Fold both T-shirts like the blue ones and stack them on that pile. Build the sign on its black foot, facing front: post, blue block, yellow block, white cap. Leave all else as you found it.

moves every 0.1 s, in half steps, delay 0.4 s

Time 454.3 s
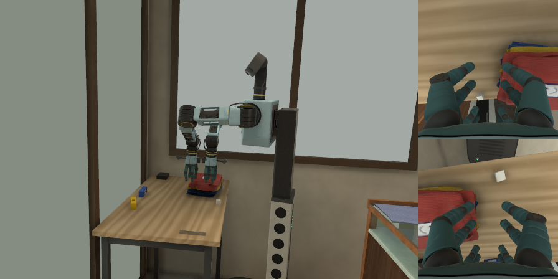C509 R502631695500600500478500402045t518469631i519530631m481530631r481469631e516546764 L474631701500600500521500598045t518530631i519469631m481469631r481531631e472537635

R493480483500526500500t500503499i500495499m500496499r500505499 L486474431
R490476479500534502500t500512497i500482495m500483495r500518495 L480466408
R486472475500542502500t500499501i500505502m500504502r500496502 L477460392
R486470473500544500500m500505502 L476458386e499456392
R486470473500546500500t500495502r500491503 L478458384
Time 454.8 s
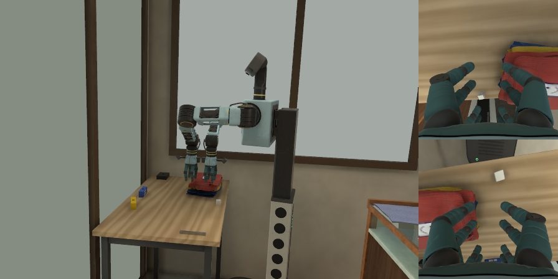C509 R502630694500600500475500403031t518475630i519522630m481522629r481477630e516546763 L473629698500600500521500598045t518530631i519469631m481469631r481531631e471535630

R486472475500548500500e490496481 L480460384
R484476477500550502500e490496481 L484462386
R484480477500552502500 L485464388498502498500e530494384
R484482477498552500500 L485466392498504498500e538502383
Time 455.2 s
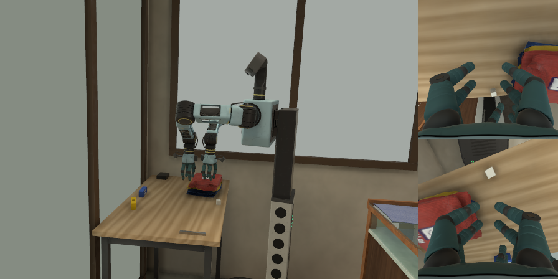C509 R499625690500600500455500411030t518476630i519522631m481522630r481478630e515546761 L470624682499600501521499598045t518530631i519469631m481469631r481531631e470528614

R484484477498552500500 L485470396498504500500e544506389
R484486479498552500500 L486472400498504500500e549514396
R484486481500552500500 L488472403498504500500e555516402
R484488481500552500500 L490474405498506500500
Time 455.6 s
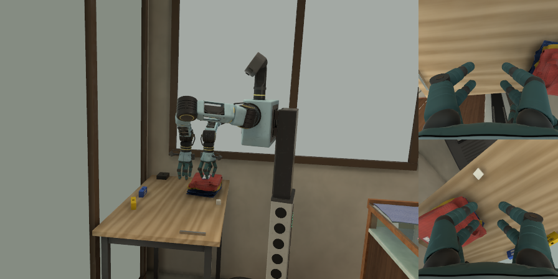C509 R497622687500600500433500426034t518475631i519525631m481525631r481475631e514546758 L467618664500600501522499598045t518530631i519469631m481469631r481531631e475525595

R486488481500552500500 L490474407
R484488481500552500500 L490476409498506500500
R483490483500552500500 L492476411e566522427
R483490483500552502500 L491478413498506500500
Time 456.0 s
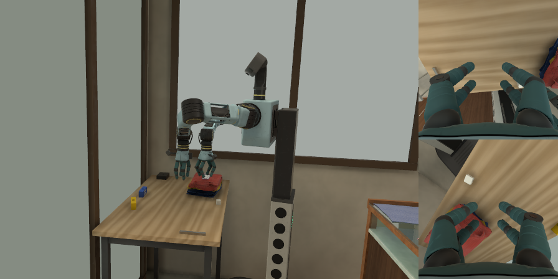C509 R494620683500600500415500447034t518475631i519525631m481525631r481475631e513547755 L464614649500600501524499597045t518530631i519469631m481469631r481531631e483527579

R483492485500552502500 L493480415
R483492485500552502500 L495482417498506500500
R483494485500552500500 L497482421
R485494487498550500500 L496484427498504500500
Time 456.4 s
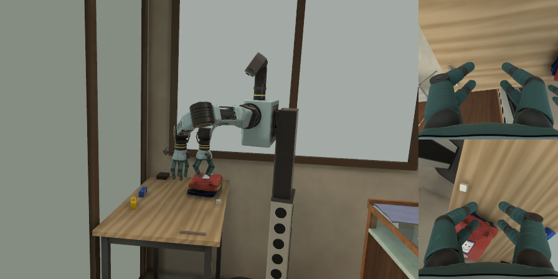C509 R491618680500600500404500473034t518475631i519525631m481525631r481475631e512548752 L463610635500600501527499596045t518530631i519469631m481469631r481531631e494530567

R485496487498546500500 L497486436498504500500
R489498491500538500500 L498490448
R491498493500528502500 L501494460
R496498498500518502500 L502496476
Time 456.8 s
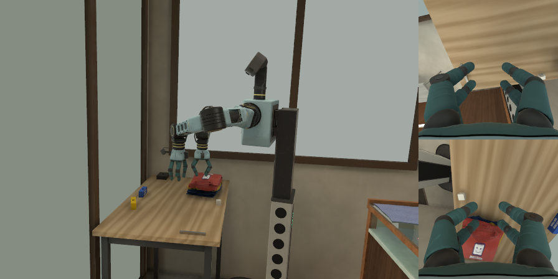C509 R488617677500600500400500501034t518475631i519525631m481525631r481475631e511549749 L462607622500600501529499596045t518530631i519469631m481469631r481531631e504532560

L503496488500502502500
hold
hold
R502500500
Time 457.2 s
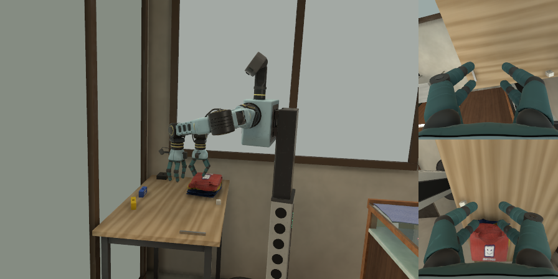C509 R486617676500600500402500520034t518475631i519525631m481525631r481475631e511550747 L461606614500600500531500595045t518530631i519469631m481469631r481531631e510534557

hold
hold
hold
hold
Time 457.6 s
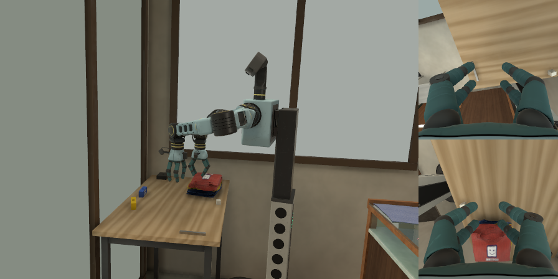C509 R486617676500600499403500523034t518475631i519525631m481525631r481475631e511550747 L461606613500600500532500595045t518530631i519469631m481469631r481531631e511534556

R504498502 L504498504
R504498504
L504498504
hold
hold
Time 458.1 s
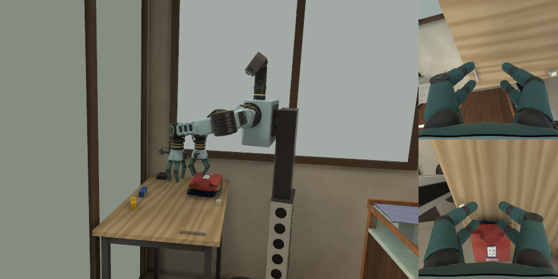C509 R486617675500600500403500523034t518475631i519525631m481525631r481475631e511550747 L461606613500600500532500595045t518530631i519469631m481469631r481531631e511534556

hold
B500502501
B498507503
B496515506
B494523509
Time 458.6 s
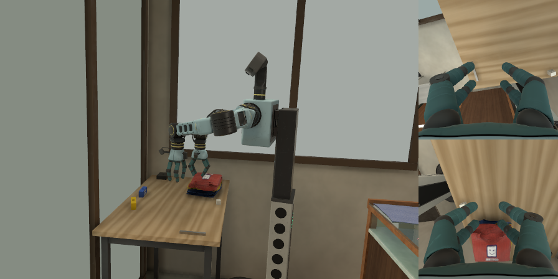C509 R486617676499600499403500523034t518475631i519525631m481525631r481475631e511550748 L461606613500600500532500595045t518530631i519469631m481469631r481531631e511534557

B492531512
B490537514
B488543517
B486549519
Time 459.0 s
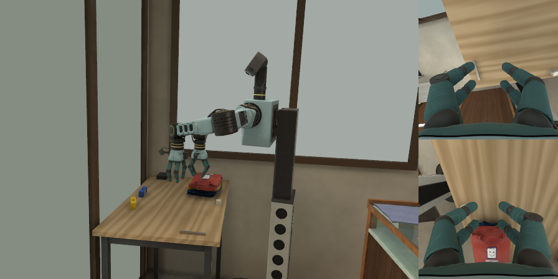C509 R485617670499600499402500522034t518475631i519525631m481525631r481475631e510550741 L462605607500600500530500595045t518530631i519469631m481469631r481531631e512534550

B485553521
B484556522
B484559523
B483561523
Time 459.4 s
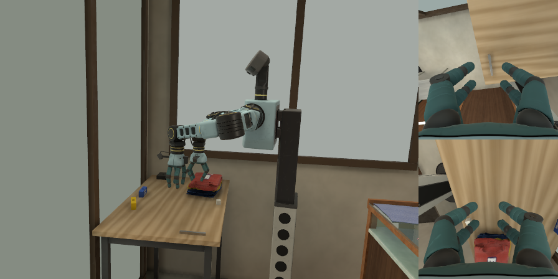C509 R485617646500600499401500517034t518475631i519525631m481525631r481475631e506550719 L464606582500600500525500597045t518530631i519469631m481469631r481531631e518534529

B483560523
B483559523
B484557523
B485554521
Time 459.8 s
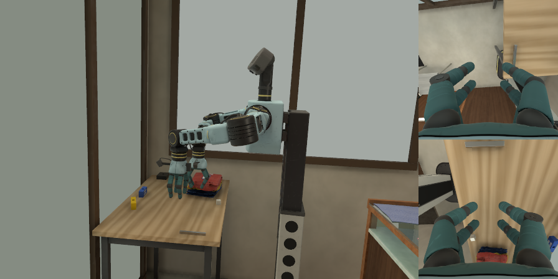C509 R486617615500600499401500510034t518475631i519525631m481525631r481475631e502550689 L469606549500600500519500598045t518530631i519469631m481469631r481531631e526534500

B487549519
B488545517
B489539516
B491532513
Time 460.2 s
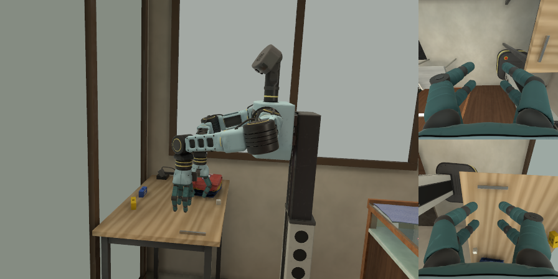C509 R489617584500600500400500504034t518475631i519525631m481525631r481475631e500550660 L477606518500600500512500599045t518530631i519469631m481469631r481531631e536534472

B494525510
B496518507
B497510504
hold
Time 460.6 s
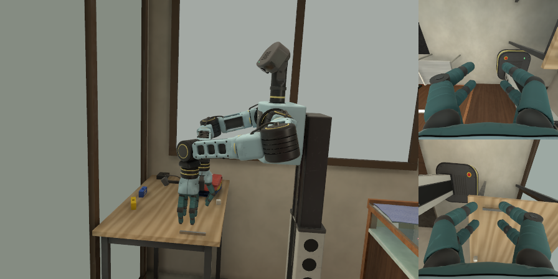C509 R492617562500600500400500499034t518475631i519525631m481525631r481475631e500550639 L483606496500600501508500600045t518530631i519469631m481469631r481531631e545534453

hold
hold
hold
hold
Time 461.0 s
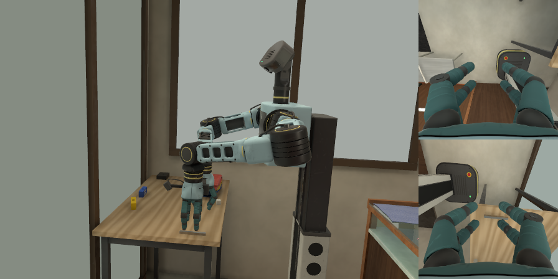C509 R493617556500600500400500498034t518475631i519525631m481525631r481475631e500550633 L485606489500600500507500600045t518530631i519469631m481469631r481531631e547534448

R499502510500508500500
R494506526500518500500
R488512547500530500500
R483516561500540500500
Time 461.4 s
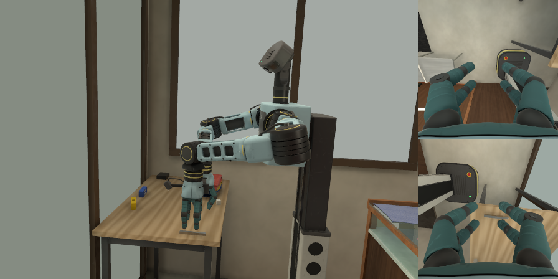C509 R493617557500600499400500498034t518475631i519525631m481525631r481475631e500550633 L485606490500600500507500600045t518530631i519469631m481469631r481531631e548534448

R480520565500546500500
R478522564500548500500
R479524562500548500500
R481524561500550500500
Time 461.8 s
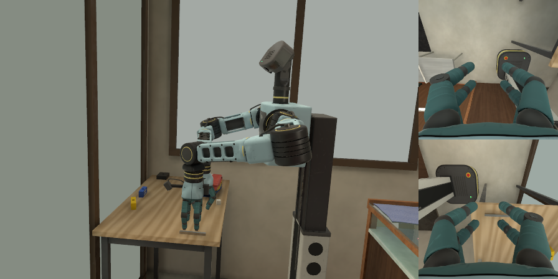C509 R491618562500600499401500510034t518475631i519525631m481525631r481475631e500551638 L485606490500600500507500600045t518530631i519469631m481469631r481531631e547534448

R481524557500550500500
R481526553502550500500e511506535
R482526549502550500500
R484528543502550500500
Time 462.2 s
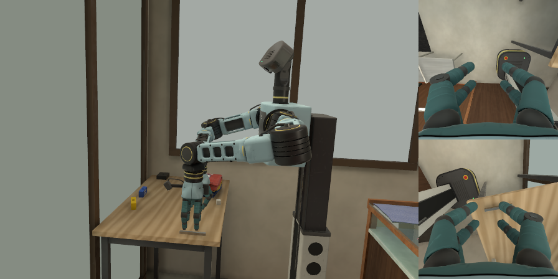C509 R488622571500600499406500535034t518475631i519525631m481525631r481475631e502553646 L485606490500600500507500600045t518530631i519469631m481469631r481531631e548534448

R485528537500550500500
R485528531500548500500
R484528525500548500500
R486530521500550500500
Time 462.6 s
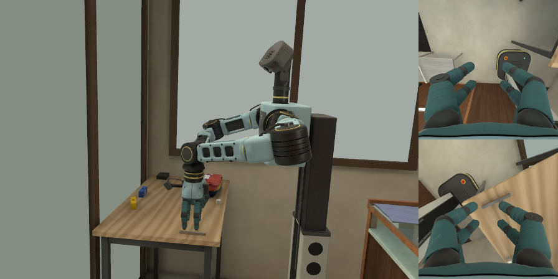C509 R484626579500600500419500559034t518475631i519525631m481525631r481475631e503554651 L485606490500600500507500600045t518530631i519469631m481469631r481531631e548534448

R487532515500550500500
R489534513500550500500
R489534511500550502500
R489534511500550502500e504516494
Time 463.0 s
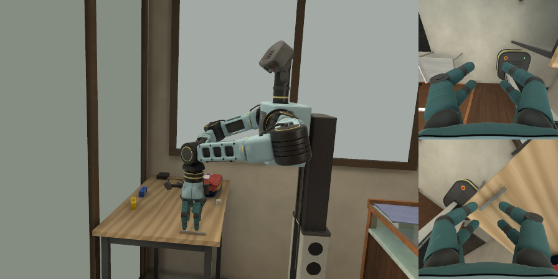C509 R482631583500600500437500578034t518475631i519525631m481525631r481475631e505557653 L485606490500600500507500600045t518530631i519469631m481469631r481531631e548534448

R489534511500550502500
R489536511500548500500
R491536509500548500500
R491538507500548500500
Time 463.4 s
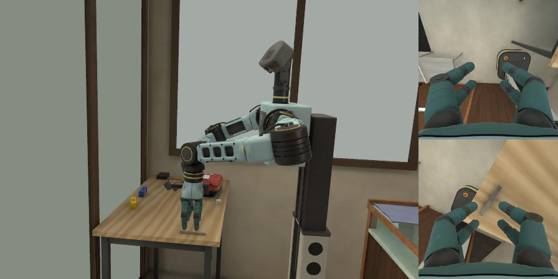C509 R480636584500600500460500592034t518475631i519525631m481525631r481475631e507561653 L485606490500600500507500600045t518530631i519469631m481469631r481531631e548534448

R494536505500548502500
R494534505500544502500
R496528504500536502500
R498522504500528500500
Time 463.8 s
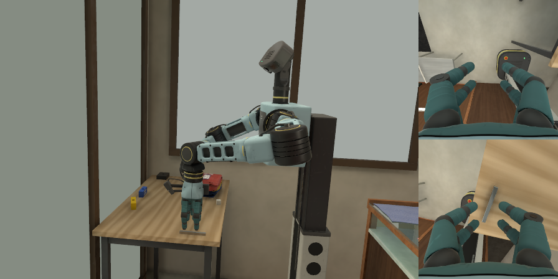C509 R478642586501600500485500599034t518475631i519525631m481525631r481475631e508564652 L485606490500600500507500600045t518530631i519469631m481469631r481531631e548534448

R500514502
hold
hold
hold
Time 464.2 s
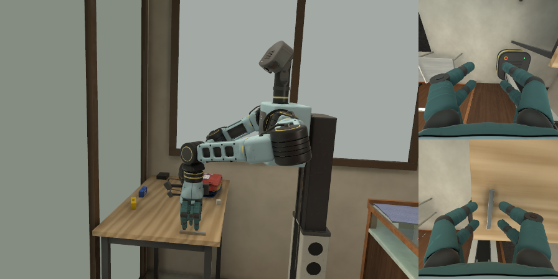C509 R476647586500600500507500600034t518475631i519525631m481525631r481475631e509567651 L485606490500600500507500600045t518530631i519469631m481469631r481531631e548534448

hold
R502506504500500502500t500502500i500496499m500497500r500504499
R503514506t500509498i500486496m500487497r500514496
R505528508500502502500t500503499i500494499m500495499r500506499
R505536510t500510497i500485495m500485495r500515495e506510497
R505544508t500498502i500505502m500504502r500495502e507512493
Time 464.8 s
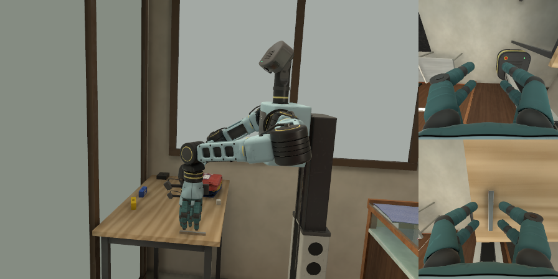C509 R476648586500600500510500599034t518475631i519525631m481525631r481475631e509567650 L485606490500600500507500600045t518530631i519469631m481469631r481531631e548534448

R503546506498502500500t500497502m500506502e505514486
R504538504
R504528502
R502516502
